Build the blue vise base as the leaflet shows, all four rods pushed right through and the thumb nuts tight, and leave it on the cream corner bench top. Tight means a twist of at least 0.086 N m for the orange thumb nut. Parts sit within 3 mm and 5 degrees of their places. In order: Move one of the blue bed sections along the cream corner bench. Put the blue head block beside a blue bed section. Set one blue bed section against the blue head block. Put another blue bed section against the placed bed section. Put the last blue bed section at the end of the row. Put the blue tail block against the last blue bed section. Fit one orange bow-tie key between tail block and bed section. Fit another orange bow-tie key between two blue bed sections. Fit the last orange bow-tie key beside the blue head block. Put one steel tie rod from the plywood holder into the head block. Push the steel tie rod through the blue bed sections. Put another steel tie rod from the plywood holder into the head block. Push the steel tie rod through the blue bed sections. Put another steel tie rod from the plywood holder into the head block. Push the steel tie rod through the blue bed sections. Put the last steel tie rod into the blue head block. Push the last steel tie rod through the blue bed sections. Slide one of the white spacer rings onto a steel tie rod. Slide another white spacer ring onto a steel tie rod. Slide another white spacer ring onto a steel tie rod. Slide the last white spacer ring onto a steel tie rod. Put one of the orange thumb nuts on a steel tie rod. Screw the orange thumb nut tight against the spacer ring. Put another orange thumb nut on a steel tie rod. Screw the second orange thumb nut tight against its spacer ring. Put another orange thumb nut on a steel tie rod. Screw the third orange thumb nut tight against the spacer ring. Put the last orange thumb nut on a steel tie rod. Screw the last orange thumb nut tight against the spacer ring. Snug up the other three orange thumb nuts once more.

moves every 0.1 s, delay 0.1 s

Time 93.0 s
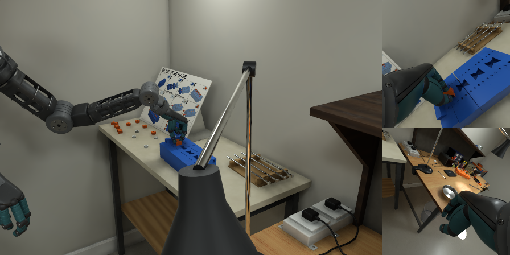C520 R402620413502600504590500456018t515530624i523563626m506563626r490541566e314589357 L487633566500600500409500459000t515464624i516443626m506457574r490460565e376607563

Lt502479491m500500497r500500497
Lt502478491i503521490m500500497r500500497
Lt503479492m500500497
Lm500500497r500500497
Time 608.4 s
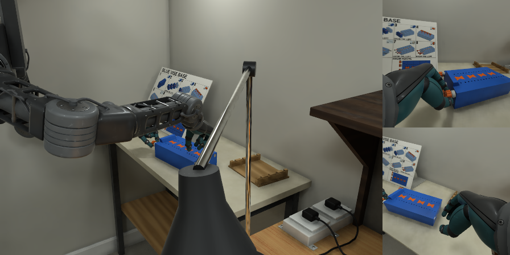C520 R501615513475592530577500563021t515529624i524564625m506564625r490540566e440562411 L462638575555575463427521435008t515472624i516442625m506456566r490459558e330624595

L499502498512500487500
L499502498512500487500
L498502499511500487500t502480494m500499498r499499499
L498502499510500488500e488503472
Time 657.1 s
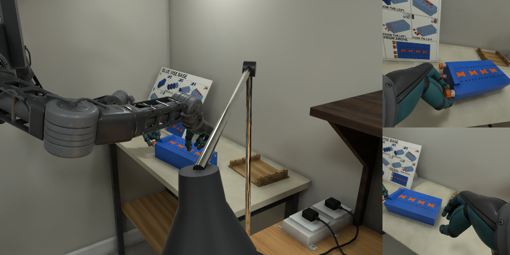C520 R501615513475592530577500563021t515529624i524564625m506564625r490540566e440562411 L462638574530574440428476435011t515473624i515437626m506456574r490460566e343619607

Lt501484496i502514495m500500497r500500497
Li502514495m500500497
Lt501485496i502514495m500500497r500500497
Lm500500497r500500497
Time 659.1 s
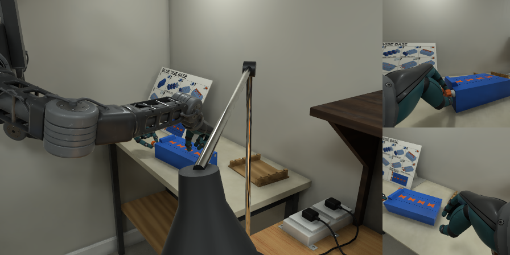C520 R501615513475592530577500563021t515529624i524564625m506564625r490540566e440562411 L461637573573566480437552442008t515470624i516440625m507455563r489457556e322625588

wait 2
Lt501487496i502513495
Lt500496499i500504499
Lt500501500i500499500
Lt500503500i500497500
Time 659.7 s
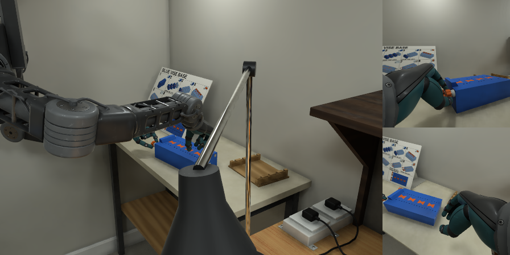C520 R501615513475592530577500563021t515529624i524564625m506564625r490540566e440562411 L461638573574564481438554443008t515470624i515439625m507455563r489457556e321625586

Lt500503500i500496500
hold
Li499497500m500500502r500501502
Lm500500504r500501505
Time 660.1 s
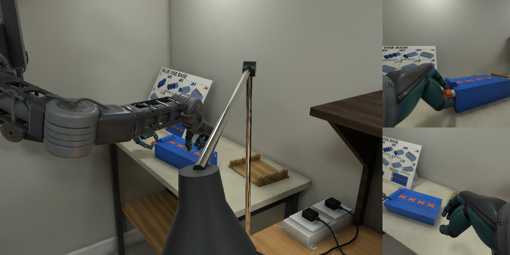C520 R501615513475592530577500563021t515529624i524564625m506564625r490540566e440562411 L461638573574564481438554443014t515473624i515435625m507455563r489457556e321625586

Li500499500m500501504r500501505
Lm500501507r501501505
Lm500500504r501501505
Lm499499504r500501504
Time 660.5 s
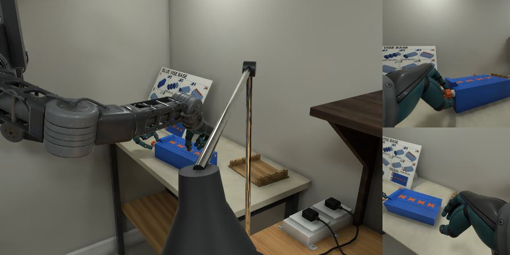C520 R501615513475592530577500563021t515529624i524564625m506564625r490540566e440562411 L461638573574564481438554443014t515474624i515433625m507456568r490458561e321625586

Lm499500502r500501503
Lm500500502
Lm500500502
Lm500500502
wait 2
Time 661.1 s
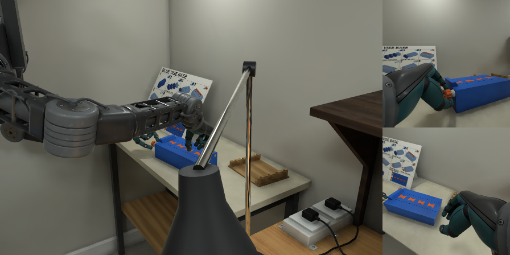C520 R501615513475592530577500563021t515529624i524564625m506564625r490540566e440562411 L461638573574564481438554443015t515474624i515433625m506456574r490460566e321625586

L501499501492500508500
L503499502485500516500
L503498504482500520500e525490543
L502499502481500521500e526490535
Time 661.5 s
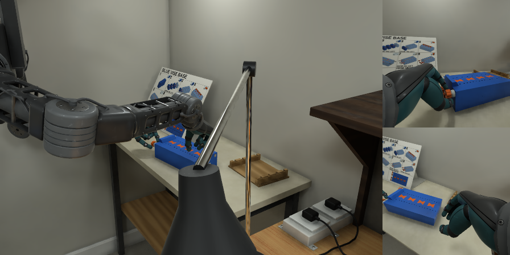C520 R501615514475592530577500563021t515529624i524564625m506564625r490540566e440562411 L462638574564571471432536436014t515474624i515433625m506456574r490460566e325624593

L502500501481500522500
L502500501481501521500
L503500502481501521500
L502500502483501519500
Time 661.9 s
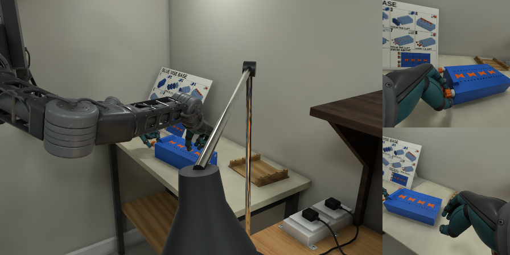C520 R501615513475592530577500563021t515529624i524564625m506564625r490540566e440562411 L462638573541576450427495432015t515474624i515433625m506456574r490460566e336620605

L501499500489500512500
L500499500t500496500i500505500
hold
Lt500496500i500505500
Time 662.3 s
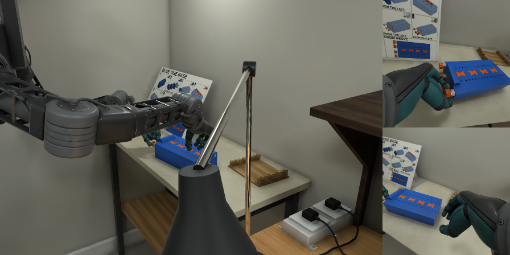C520 R501615513475592530577500563021t515529624i524564625m506564625r490540566e440562411 L461638573530574440429476434011t515472624i515435626m506456574r490460566e343619607

Lt500497500i500501500
L500500500501500499500t501500500i500502499
Lt501493498i501509497m500500499r500500499
Lt501486496i502516495m500500497r500500497
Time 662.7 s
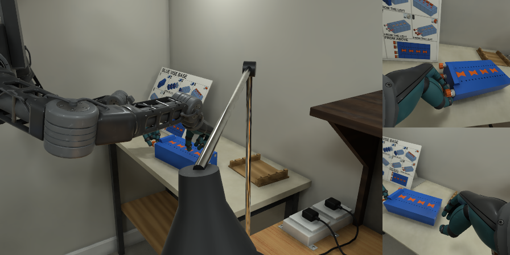C520 R501615513475592530577500563021t515529624i524564625m506564625r490540566e440562411 L462638574530575441428477434009t515470624i515437625m506456574r490460566e342619607

Lt501481494i503519493
Lm500500497r500500497
L500500500501500499500t502481494m500500497r500500497
L499500499505500495500i503518494m500500497
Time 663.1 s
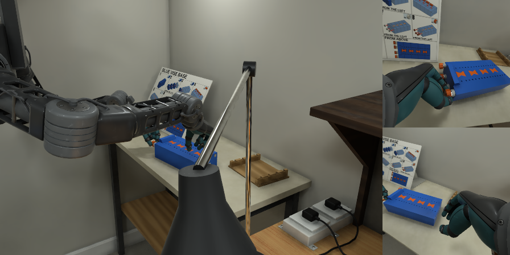C520 R501615513475592530577500563021t515529624i524564625m506564625r490540566e440562411 L462638574531575441428477434007t515469624i515439625m506456570r490460562e342619607

L498500499509500490500m500500497r500500497
L497500499512500487500m500500497
L498500499513500486500m500500497r500499497
L498500498512500486500
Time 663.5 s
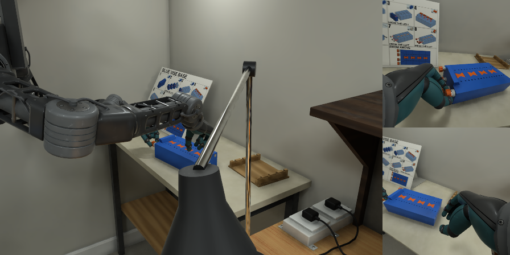C520 R501615513475592530577500563021t515529624i524564625m506564625r490540566e440562411 L461638574544577453426501432007t515469624i515439625m506456566r490459558e336620605

L498500498512500486500m500500497r500499498
L497500498512500487500
L497501499512500487500e483503488
L498501499512500486500m500499499r500499499
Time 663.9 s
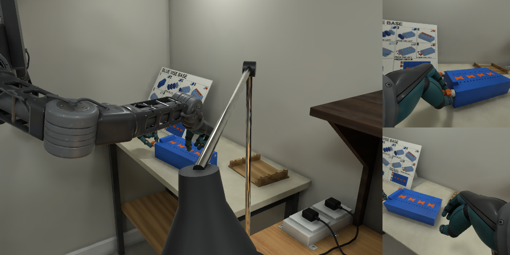C520 R501615513475592530577500563021t515529624i524564625m506564625r490540566e440562411 L461638573557575465429524434007t515469624i515439625m507456563r490458557e330622601

L498501499513500486500
L497501499513500486500
L497501500511500488500
L498501500507500492500
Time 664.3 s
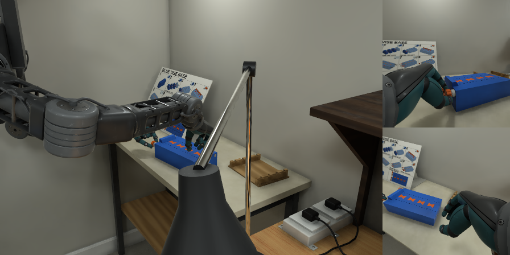C520 R501615513475592530577500563021t515529624i524564625m506564625r490540566e440562411 L461638573573566479437551442007t516469624i515439625m507455563r490457556e322624589

hold
hold
hold
Lt500486495i502514495
Lt500495499i501505499
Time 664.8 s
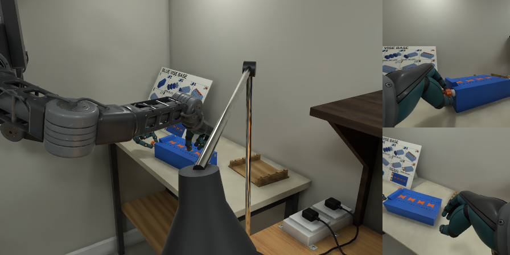C520 R501615513475592530577500563021t515529624i524564625m506564625r490540566e440562411 L461638574574564481439555443008t516470624i515438626m507455563r490457556e321625587

Lt500501500i500499500
Lt500503500i500497500
Lt500504500i499496500
Li500497500
Li500497500m500500502r500501502
Lm500503504r500501505
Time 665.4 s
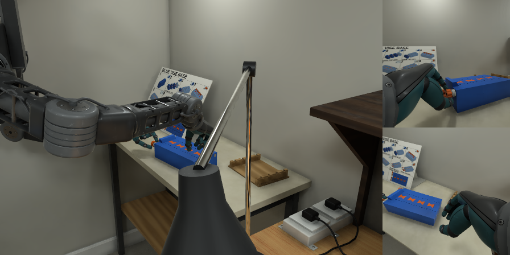C520 R501615513475592530577500563021t515529624i524564625m506564625r490540566e440562411 L461638574574564481439555443014t515473624i515434626m507455563r490457556e321625587

Lm500501505r500503506
Lm500501507r500502506
Lm500500506r500500505
Lm500500505
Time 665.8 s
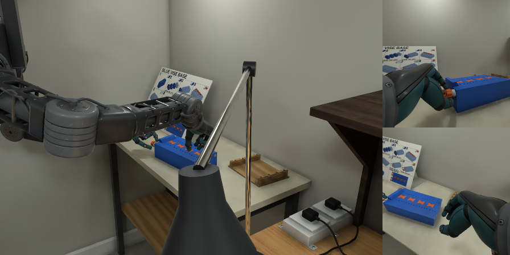C520 R501615513475592530577500563021t515529624i524564625m506564625r490540566e440562411 L461638574574564481438555443015t515474624i515432626m507457568r490460562e321625587

hold
Lm500499502r500500501
hold
hold
hold
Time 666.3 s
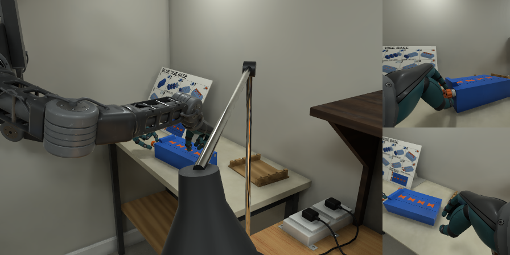C520 R501615513475592530577500563021t515529624i524564625m506564625r490540566e440562411 L461638574574564481438555443015t515474624i515432626m507456574r490460566e321625587

hold
L502498501491499510500e514494533
L504498501482499520500
L505498504477500526500
L504500502474501528500
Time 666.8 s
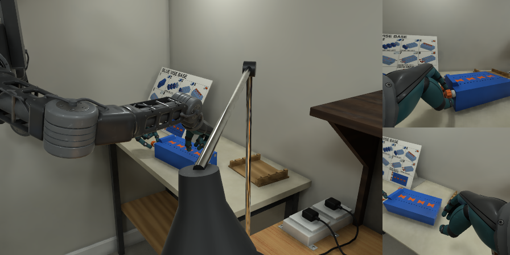C520 R501615514475592530577500563021t515529624i524564625m506564625r490540566e440562411 L461638574562572470431532435015t515474624i515432626m507456574r490460566e326623597

L503500501474501529500
L503499503476501527500
L502499502484501518500e523492511
hold
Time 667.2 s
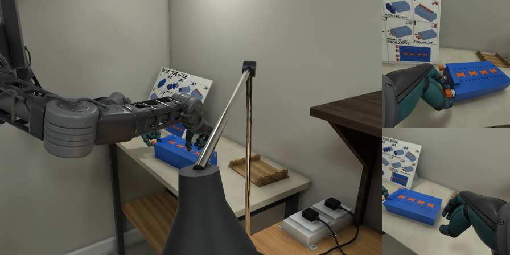C520 R502615514475592530577500563021t515529624i524564625m506564625r490540566e440562411 L462638574531575441428478434015t515474624i515432626m507456574r490460566e342618608

L499501499498500502500
hold
hold
hold
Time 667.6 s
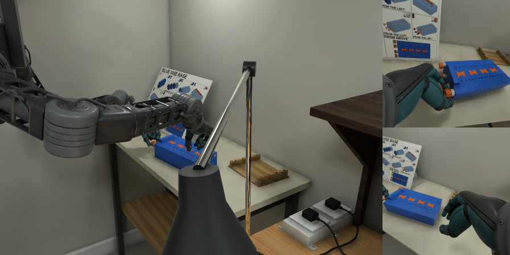C520 R501615513475592530577500563021t515529624i524564625m506564625r490540566e440562411 L461638573529574440429475434015t515474624i515432626m507456574r490460566e343617609

hold
Le499504492
Le498509483
L500500499e498511478
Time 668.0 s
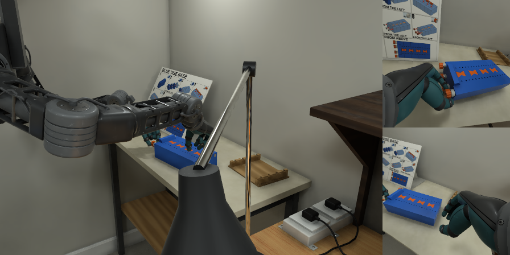C520 R501615514475592530577500563021t515529624i524564625m506564625r490540566e440562411 L461638574529575440429475434015t515474624i515432626m507456574r490460566e343618608

Le499507484
hold
hold
hold
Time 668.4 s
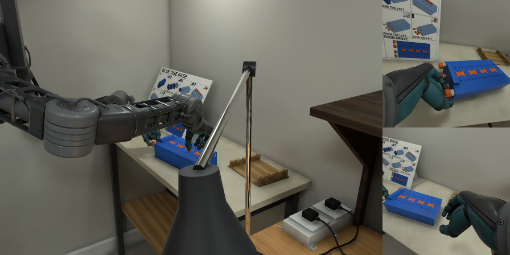C520 R501615513475592530577500563021t515529624i524564625m506564625r490540566e440562411 L461638573529574440429476434015t515474624i515432626m507456574r490460566e342621601

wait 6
Lt500496500i500504500
L500500501501500499500t500495500i500505500
Li500506500
L500500500502500497500t499496500i500506500
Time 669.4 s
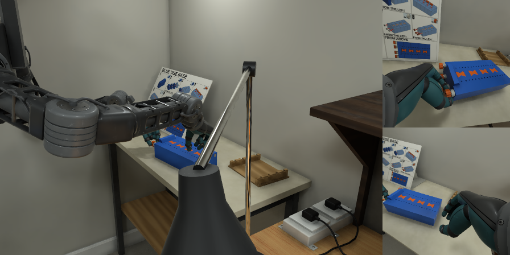C520 R501615513475592530577500563021t515529624i524564625m506564625r490540566e440562411 L461638574530575441428477434010t516471624i515436626m507456574r490460566e342621601

L499500499510500489500t499499499i500502499
L497500497519500479500t500493498i501506498m500500499r500500499
L496501496525500473500t501487496i502511496m500500497r500500497
L496501496526500471500t501485496i502513496
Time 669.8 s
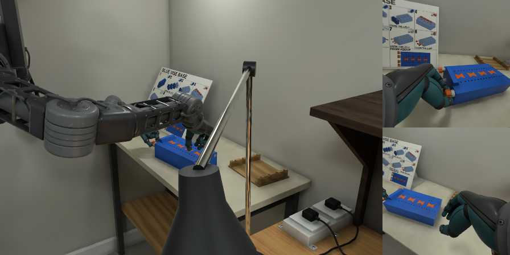C520 R501615513475592530577500563021t515529624i524564625m506564625r490540566e440562411 L461638574550576459427512433008t515470624i515438625m507456573r490460564e332623598

L496500496525500472500m500500497r500500497
L497500496523500475500t501488497i502511497r500500498
L498502497516500483500t501495499i501505499m500500499r500500499
L499501498t500501500i500499500m500500502r500500502
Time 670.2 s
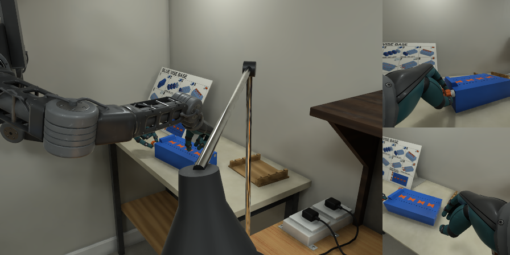C520 R501615513475592530577500563021t515529624i524564625m506564625r490540566e440562411 L461638573574564481439555444008t515469624i516438626m507456570r490460562e320626580

L500500500t500503500i500497500m500500502r500500502e499501496
L500500501499499501500t500504500i500497500m500500501e501500504
L501499502492499508500
L503498503484500517500t500501500i500497500m500500501r500500501
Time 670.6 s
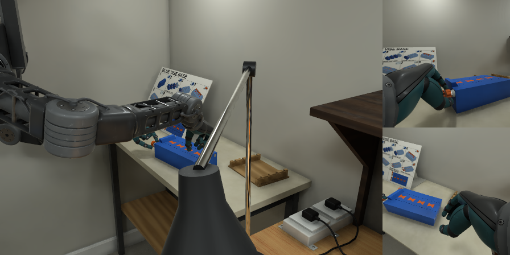C520 R501615513475592530577500563021t515529624i524564625m506564625r490540566e440562411 L461638573574564482439554443013t515473624i516435626m507456572r490460563e320626579

L504498505478500524500
L504499504475501527500r500500502
L503500501474501528500m499501501
L503500502474501528500
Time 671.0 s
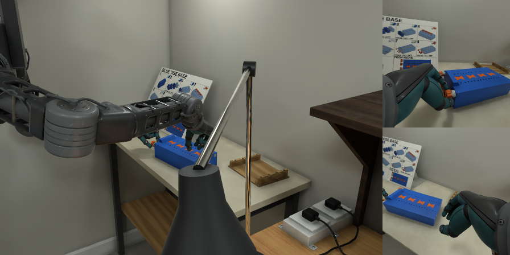C520 R501615513475592530577500563021t515529624i524564625m506564625r490540566e440562411 L462638574550576458427510432014t515474624i516433626m507456573r490460565e330623597

L502500502480501522500t500495500i500505500r500500501
L501499501m500500501
Lt500495500i500506500
Lt500501500i500506500
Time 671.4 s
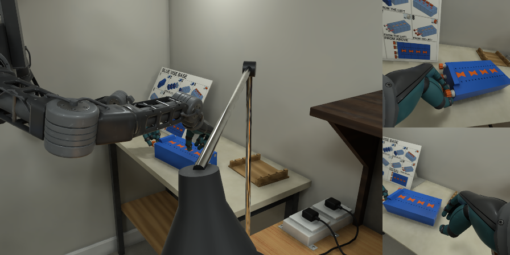C520 R501615513475592530577500563021t515529624i524564625m506564625r490540566e440562411 L462638574530574441428477434009t515471625i516436626m506457574r490460566e342621601

L500500499506500494500t500495499i500506498m500500499r500500499
L498500498515500484500t500489497i501511496m500500497r500500497e478503497
L496501496522499476500t501483495i502513495
L495501496526499472500m500500497r500500497
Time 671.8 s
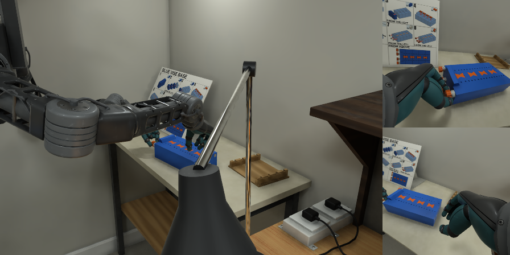C520 R501615513475592530577500563021t515529624i524564625m506564625r490540566e440562411 L462638574542577452426498432008t515471625i515439625m506456573r490459564e338621601

L496501496526500472500t501484495i502513495m500500497r500500497
L497501496525500473500m500500497r500500497
L497501497520500478500t501491498i502508498m500500499r500500499
L498502497511500488500t500498500i500501500m500500501r500500502
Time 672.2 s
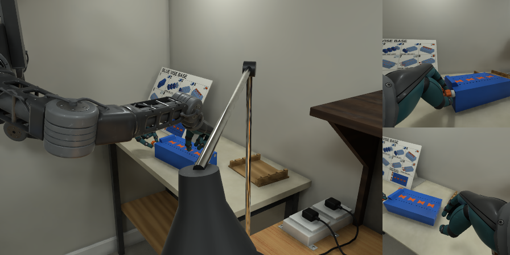C520 R501615513475592530577500563021t515529624i524564625m506564625r490540566e440562411 L461637574571567479436549441007t515470624i515439625m506456569r490459561e323625588

Lt501502500i500499500m500500502
Lt500504500i499497500
L501499501496500503500t500504500i499497500
L502499502488500512500i500497500
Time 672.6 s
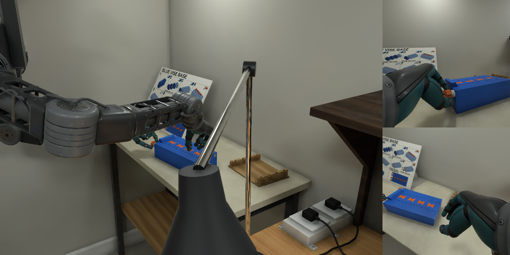C520 R501615513475592530577500563021t515529624i524564625m506564625r490540566e440562411 L461638573575564482439556443012t515473625i515436626m506456571r490459563e320626579

L503498504481500521500t500501500i500497500m500500501r500500501
L504499505476500527500m500500502r500500502e532490549
L504500503474501529500r500500502e536489539
L503500502474501528500m500500502r500500502e537490526
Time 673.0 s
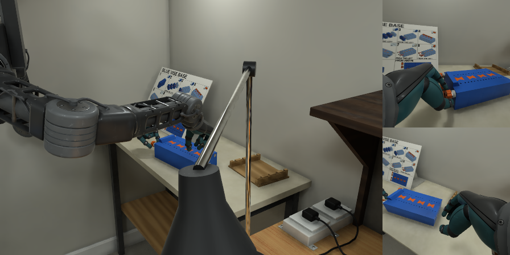C520 R501615514475592530577500563021t515529624i524564625m506564625r490540566e440562411 L462638574553576462428517432015t515474625i515433626m506456573r490460564e329623596

L502499502476501525500t500494500i500506500
L501499501485501516500i500506500
Lt500494500i500506500
L500501499500500501500t500498500
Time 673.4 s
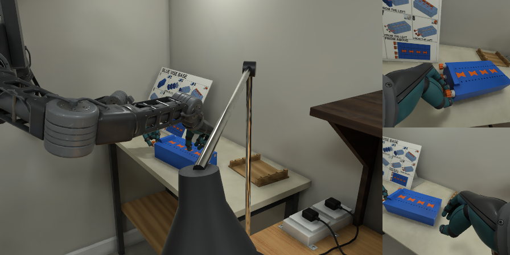C520 R501615513475592530577500563021t515529624i524564625m506564625r490540566e440562411 L462638574530574440428477434009t515471625i515437626m506456574r490460566e342620603

L500501499503500498500t500494498i501507498m500500499
L499500499511500489500t501488497i502512496m500500497r500500497
L497500497519500479500t502484495i503515495
L495501496524500473500i502513495m500500497r500500497
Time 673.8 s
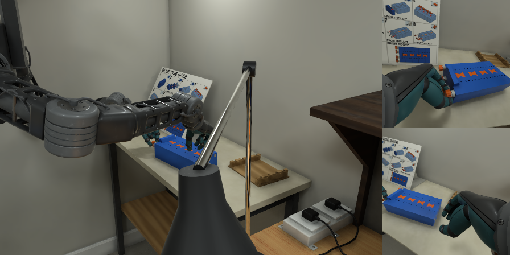C520 R501615514475592530577500563021t515529624i524564625m506564625r490540566e440562411 L462638574542577452426498432008t515470625i516439625m506456572r490459563e336621602

L496500496526500471500t502483495i502514495m500500497r500500497
L497500496525500473500t501484495m500500497
L497501496522500475500t501486496i502513496r500500498
L497502497515500483500t501494498i501506498m500500499r500499500
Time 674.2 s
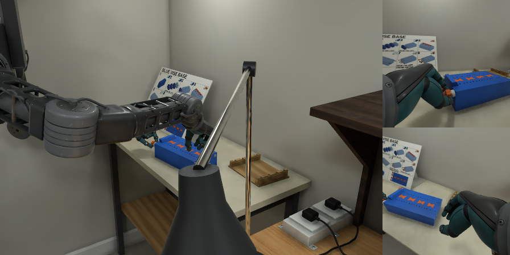C520 R501615513475592530577500563021t515529624i524564625m506564625r490540566e440562411 L461637574571567478436549441008t515470625i515439625m507456568r490459560e322625587

L498501498507500492500t501500500i500499500m500500502r500500502
Lt501503500i500498500m500500502r500500502
Lt500505500i500496500
L502499501492500508500e511496535
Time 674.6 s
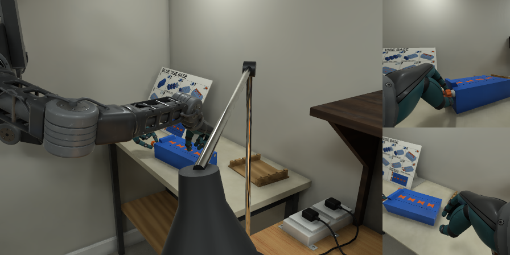C520 R501615513475592530577500563021t515529624i524564625m506564625r490540566e440562411 L461637573576563482440557444011t515472625i515437625m507456570r490459562e320626580

L504498503483499518500t500502500i500497500e524490562
L504498507477500526500m500500501r500500501
L503500504474501529500t500499500m500500502r500501502
L503501501474501529500r500501502
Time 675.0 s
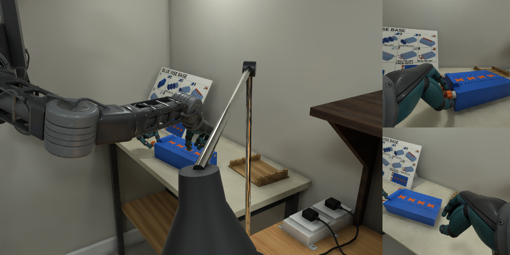C520 R501615514475592530577500563021t515529624i524564625m506564625r490540566e440562411 L462638574557574464429522433016t515475625i516433625m507456571r490459563e328622598

L503500502475501528500t500498500i500501500m500501503r500500503
L502499502481501520500t500494500i500505500
L501498501491501509500
Lt500499500i500505500
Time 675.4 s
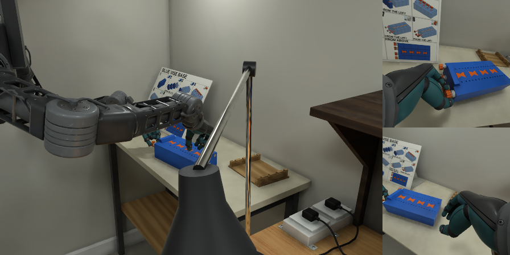C520 R502615514475592530577500563021t515529624i524564625m506564625r490540566e440562411 L462638574531574441428477434011t515472625i516436626m507457574r490460566e341619606

L500500499501500500500t500498500i500502500
L499500499507499493500t501493498i501507498m500500499r500500499
L498500498516499483500t501486496i502511496m500500497r500500497
L496501497523500475500t502483495i502514495
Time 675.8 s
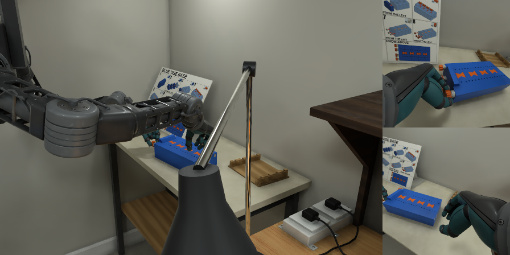C520 R501615513475592530577500563021t515529624i524564625m506564625r490540566e440562411 L462638574539577449427492432009t515471625i516439625m507457573r490459565e338620605

L496501496526500472500m500500497r500500497
L496501497526500471500m500500497r500500497e465511468
L497500496525500472500m500500497r500500497e466513447
L497501497519500479500t500492498i501506498m500500499r500500499e474511441
